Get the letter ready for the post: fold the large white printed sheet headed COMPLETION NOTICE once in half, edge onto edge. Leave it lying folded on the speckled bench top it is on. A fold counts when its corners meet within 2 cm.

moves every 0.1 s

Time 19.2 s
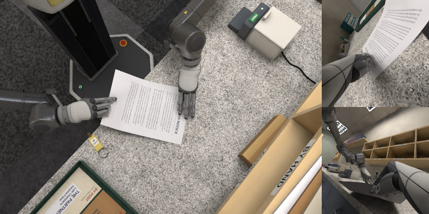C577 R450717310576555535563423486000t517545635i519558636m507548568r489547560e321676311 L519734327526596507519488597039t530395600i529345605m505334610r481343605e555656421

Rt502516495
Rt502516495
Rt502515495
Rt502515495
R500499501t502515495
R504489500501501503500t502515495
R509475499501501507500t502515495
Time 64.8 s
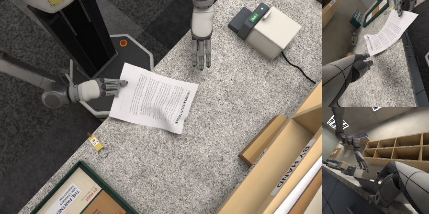C577 R455726328579556526560421487024t514523634i516578635m507547580r489543571e330691351 L528713367525596511509486599040t530395601i529345604m504334610r481343605e559631459

hold
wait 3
Rt500501500i500501500
R500499500t501505500i500498500
R501497500t501506500i500496500
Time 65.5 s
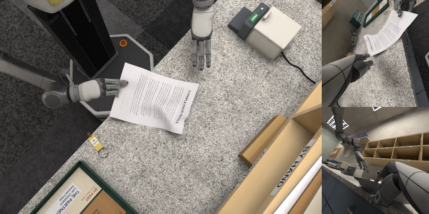C577 R456726328579556526560421487020t514526634i516578635m507547580r489543571e330691351 L528713367525596511509486599040t530395601i529345604m504334610r481343605e559631459

R502496500
R502497500t501504500i500497500
R502497500t501503500i500496500
R501497500t501503500
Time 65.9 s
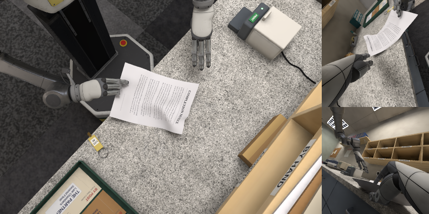C577 R457725328579556526560421487013t515531634i516573635m507547580r489543571e331692350 L528713367525596511509486599040t530395601i529345604m504334610r481343605e559631459

R501497500t501503500i500496500
R502497500t501503500i500496500
R502496499t501503500i500496500
R502496499t500503500i500496500e502501502
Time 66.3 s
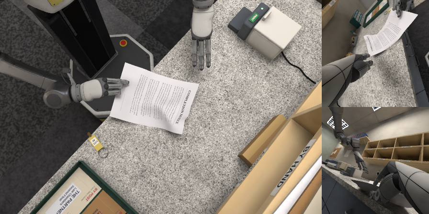C577 R458724327579556526560421487007t516534634i517569635m507547580r489543571e331692350 L528713367525596511509486599040t530395601i529345604m504334610r481343605e559631459

R502497499t500503500i500496500e502501502
R502497500t500503500i500496500
R501497500t500503500i500496500
R501497500t501503500i501496500
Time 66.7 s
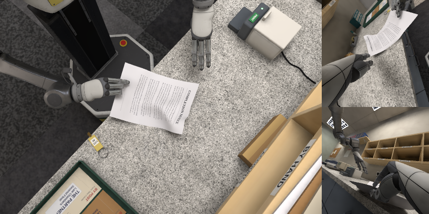C577 R459723327579556526560421487001t516538634i517564635m507547580r489543571e332692350 L528713367525596511509486599040t530395601i529345604m504334610r481343605e559631459

Rt501504500i501496500
Ri500496500
R499499500t500503500i500496500
Rt500503500i500495500
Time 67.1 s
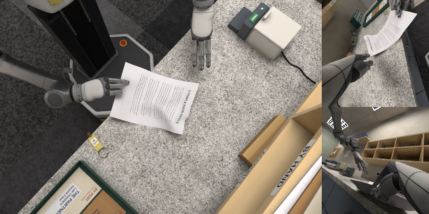C577 R459722327579556526560421487000t517542634i517559636m507547580r489543571e332692349 L528713367525596511509486599040t530395601i529345604m504334610r481343605e559631459

Rt501503500i501495500
Rt501504500i501495499
Rt501505500i501494498
Rt501506499i501494498
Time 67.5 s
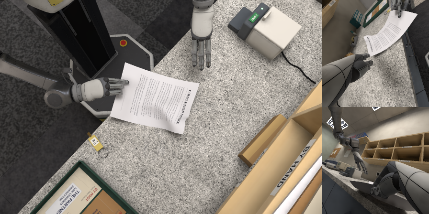C577 R459722327579556526560421487000t517542635i518558636m507547580r489543571e332692349 L528713367525596511509486599040t530395601i529345604m504334610r481343605e559631459

Rt501505498
Rt501506498i501492498m500500497r500500497
Rt501511496i501489496
Rt501515495i502486495m500500496r500500497
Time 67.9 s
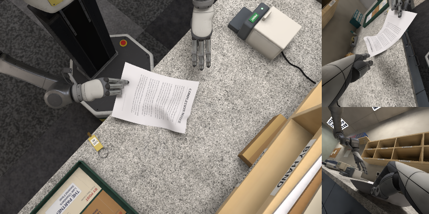C577 R459722327579556526560421487000t517542635i518557636m507547577r489543569e332692349 L528713367525596511509486599040t530395601i529345604m504334610r481343605e559631459

Rt502515495m500500497r500500497
Rt502514495m500500497r500500497
R498497499500500501500t502515495m500500497r500500497 L499499499
R496489495500500503500t502515495m500500497r500501497 L499500492500501499500
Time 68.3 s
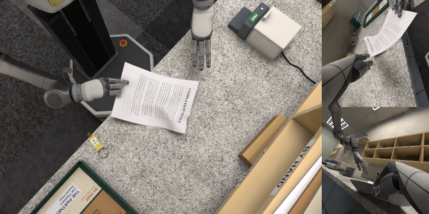C577 R459721327578556526561422487000t517542635i518556636m507547573r489543565e331692349 L528713367525596511509486599040t530395601i529345604m504334610r481343605e559631459

R495481490500499504500t502515495m500500497r500501497 L498500485500503499500
R497478489501499505500t502515495m500500497r500501497 L498500482500503500500
R500477492501499507500t502515495m500500497 L498500482500503500500
R505476495501499508500t502515495m500501498r500501498 L499501483500503500500
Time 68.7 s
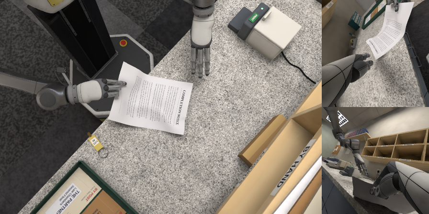C577 R459713323572563528568428487000t517542635i518556636m507547569r489545562e326688336 L528713359526596510514486598040t530395601i529345604m504334610r481343605e560632452

R508476497502499509500t502515495m500501498 L499501483500503500500
R512476499502500510500t502515495m500501499r499502499 L499500483499503500500
R512478499502500509500t502515495m500501499 L499500484499503500500
R507486499501500505500t502515495 L499500491
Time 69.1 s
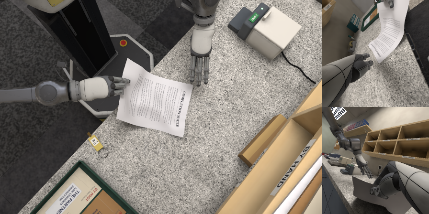C577 R463704322563572530577438486000t517542635i518557636m507549568r489547560e327678304 L528714352526596509518486597040t530395601i529345604m504334610r481343605e561634445

Rt502514495 L499499497500501500500
Rt502514495
Rt502514495
Rt502515495 L499500502
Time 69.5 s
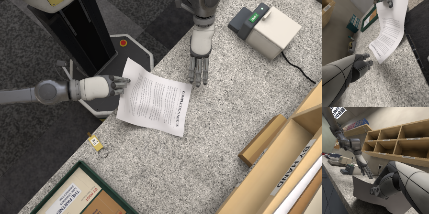C577 R463703322563572530577438485000t517542635i518557636m507549568r488547560e327677301 L528714352526596509518486597040t530395601i529345604m504334610r481343605e562634444

Rt502515495
Rt501515495
R500500500t501514495
R500500501t501514495
Rt502515495
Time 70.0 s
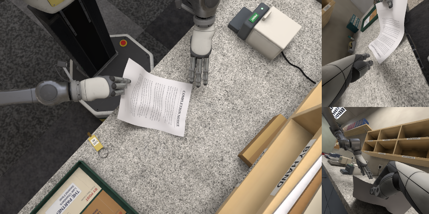C577 R464704322563572530577438486000t517542635i518556636m507549568r488547560e328677301 L528714352526596509518486597040t530395601i529345604m504334610r481343605e562634444

Rt502515495
Rt501515495
R502497501500500502500t501515495
R507493501502500509500t501515495
R510490500503500514500t501515495e544453407
